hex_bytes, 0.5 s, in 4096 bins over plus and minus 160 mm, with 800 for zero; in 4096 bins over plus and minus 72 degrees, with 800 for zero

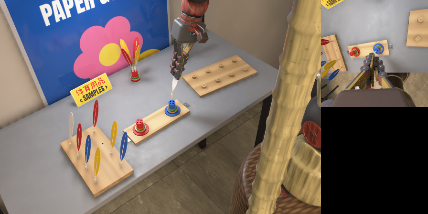R 7 693 874, -26 96 -13, 85 29 45, 0. Base. Camera 873, -5 70 72, 100 7 0

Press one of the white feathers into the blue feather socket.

7017437F07FC91DBAAFFF800800800
